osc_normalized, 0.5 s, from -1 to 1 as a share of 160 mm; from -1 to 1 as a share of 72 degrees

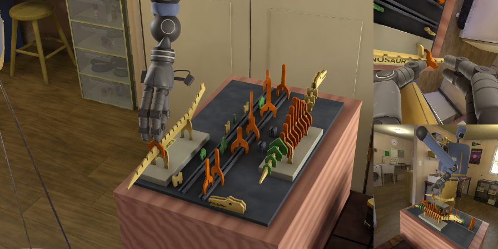R 503 -337 136, -28 -44 -85, -42 -74 52, 33, tips 0 -30 177, 15 25 178, -15 25 178. Base. Camera 284 -1552 927, 20 82 -53, 96 -27 -5

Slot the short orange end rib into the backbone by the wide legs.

[-0.002, -0.003, 0.020, 0.000, 0.002, -0.001, 0.44, 0.000, 0.033, 0.001, 0.000, 0.000, 0.000, 0.000, 0.000, 0.000, 0.000, 0.000, 0.000]
